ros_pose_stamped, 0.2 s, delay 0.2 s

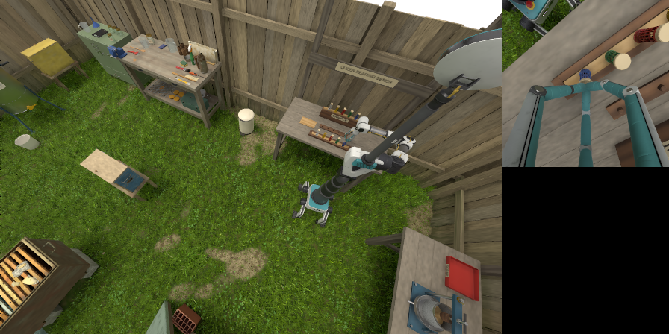R 487 -44 915, 1 0 -100, 97 23 1, 0, tips 0 -4 199, 5 3 199, -4 3 199. Base. Camera -845 595 2446, 43 13 -89, 30 -95 0
pose: {position: {x: 0.4873, y: -0.0438, z: 0.9155}, orientation: {x: 0.620, y: 0.785, z: 0.005, w: 0.003}}
gripper: {position: 0.0000}
thumb: {thumb_x: 0.0000, thumb_y: -0.0037, thumb_z: 0.1985}
index: {index_x: 0.0049, index_y: 0.0030, index_z: 0.1986}
middle: {middle_x: -0.0035, middle_y: 0.0034, middle_z: 0.1986}
base: {forward: 0.0000, left: 0.0000, turn_left: 0.000}

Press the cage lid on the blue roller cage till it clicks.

pose: {position: {x: 0.4795, y: -0.0370, z: 0.9498}, orientation: {x: 0.610, y: 0.792, z: 0.004, w: 0.000}}
thumb: {thumb_x: 0.0000, thumb_y: -0.0151, thumb_z: 0.1988}
index: {index_x: 0.0116, index_y: 0.0065, index_z: 0.1974}
middle: {middle_x: -0.0093, middle_y: 0.0055, middle_z: 0.1976}
base: {forward: -0.0003, left: 0.0000, turn_left: 0.000}
